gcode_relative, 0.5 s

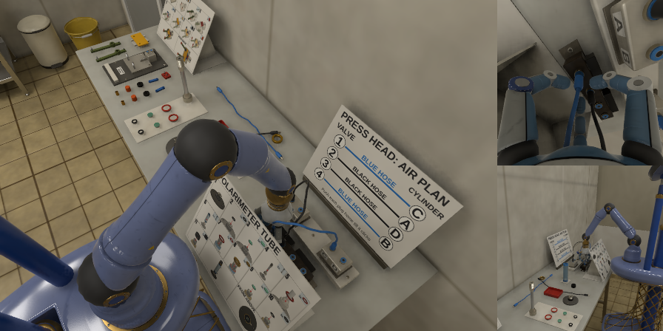R 479 -27 79, -1 -2 -100, 47 -88 1, 33, tips 0 -25 132, 21 12 133, -22 13 133. Base. Camera 160 -317 982, 35 47 -81, 80 -60 0

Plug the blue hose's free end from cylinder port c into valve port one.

G91 G1 X0.0 Y-0.5 Z-15.8 A0.7 B-0.1 C-0.2 S33.2
